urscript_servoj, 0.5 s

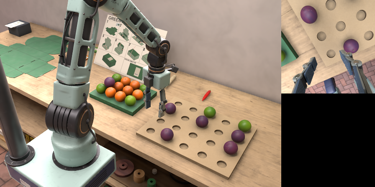R joints -14 19 -25 122 12 42 -6, 420 -52 122, 0 1 -100, -23 -97 -1, 67. Torso joints 354. Base. Camera -401 -537 842, 69 46 -56, 56 -83 0
servoj([-0.2398, 0.3232, -0.4328, 2.1276, 0.2180, 0.7325, -0.0996])
rq_move(130)
set_torso([0.354])
set_base([0.000, 0.000, 0.0000])

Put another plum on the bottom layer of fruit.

servoj([-0.0462, 0.3779, -0.4463, 2.1656, 0.2676, 0.6497, -0.3110])
set_base([0.000, 0.000, 0.0001])
